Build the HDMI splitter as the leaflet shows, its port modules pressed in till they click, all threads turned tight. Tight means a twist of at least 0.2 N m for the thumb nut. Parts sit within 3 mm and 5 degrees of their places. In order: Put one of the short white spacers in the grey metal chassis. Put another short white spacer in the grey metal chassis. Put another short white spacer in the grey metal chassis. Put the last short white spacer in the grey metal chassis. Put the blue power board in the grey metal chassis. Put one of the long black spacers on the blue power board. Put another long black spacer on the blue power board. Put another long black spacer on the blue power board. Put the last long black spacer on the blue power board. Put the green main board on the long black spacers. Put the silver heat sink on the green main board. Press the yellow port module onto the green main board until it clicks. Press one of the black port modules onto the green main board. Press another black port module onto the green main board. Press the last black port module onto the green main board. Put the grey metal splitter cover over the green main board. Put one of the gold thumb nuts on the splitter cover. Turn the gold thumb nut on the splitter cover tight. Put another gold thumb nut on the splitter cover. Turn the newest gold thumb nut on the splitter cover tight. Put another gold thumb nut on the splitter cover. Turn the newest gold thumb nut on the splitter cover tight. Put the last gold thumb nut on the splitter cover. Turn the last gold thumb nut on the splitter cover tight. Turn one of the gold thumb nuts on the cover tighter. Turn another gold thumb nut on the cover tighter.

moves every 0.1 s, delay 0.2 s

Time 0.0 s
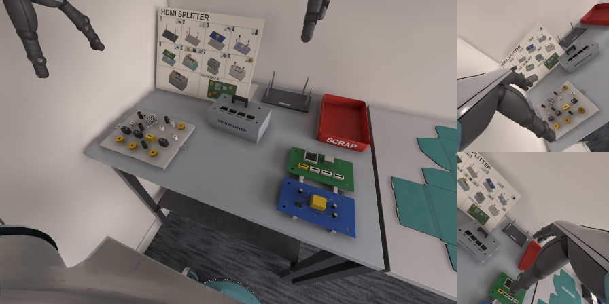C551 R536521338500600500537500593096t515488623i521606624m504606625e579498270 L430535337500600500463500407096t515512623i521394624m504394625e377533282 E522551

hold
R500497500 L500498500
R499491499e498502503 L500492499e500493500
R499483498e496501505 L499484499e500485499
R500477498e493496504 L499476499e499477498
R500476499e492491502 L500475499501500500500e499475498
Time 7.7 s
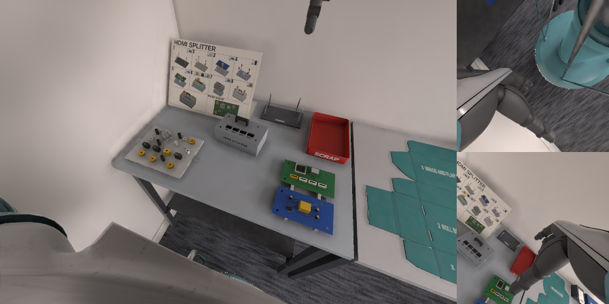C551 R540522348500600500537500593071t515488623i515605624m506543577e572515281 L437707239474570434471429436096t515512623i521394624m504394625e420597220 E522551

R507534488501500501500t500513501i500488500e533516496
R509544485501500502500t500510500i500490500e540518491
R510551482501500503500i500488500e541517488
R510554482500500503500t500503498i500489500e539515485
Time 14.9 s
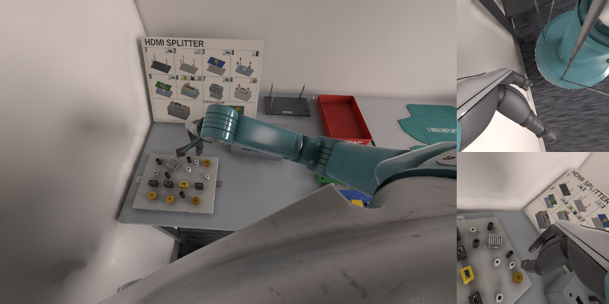C557 R477615330488599494456500590011t515528625i515564625m506544574e563593304 L451705190531570436528429435096t515512623i521394624m504394625e454595165 E474557

hold
hold
hold
R499506499
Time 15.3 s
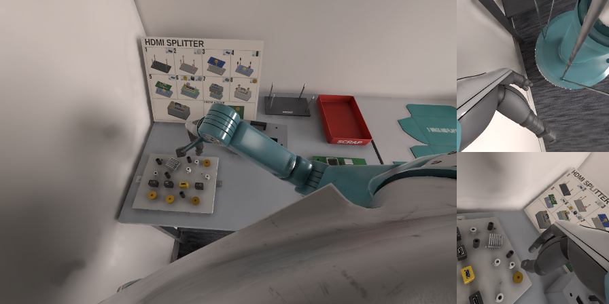C557 R477615330488599494456500590011t515528625i515564625m506544574e557600293 L452705190531570436528429435096t515512623i521394624m504394625e454595165 E474557

R498512499
R498513499500499500500
R498510499
hold
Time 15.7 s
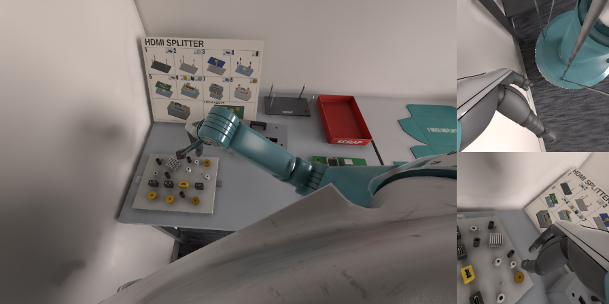C557 R476618330488599494456500590011t515528625i515564625m506544574e557600292 L451705190531570436528429435096t515512623i521394624m504394625e454595165 E474557

R499502500
hold
hold
R499509498
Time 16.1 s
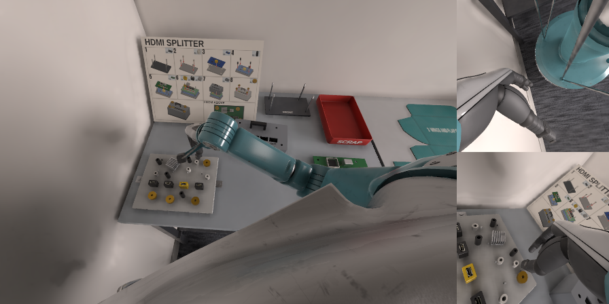C557 R476621330488599494456500590011t515528625i515564625m506544574e558601291 L451705190531570436528429435096t515512623i521394624m504394625e454595165 E474557

R498520497
R498527496
R499528498
R500524499
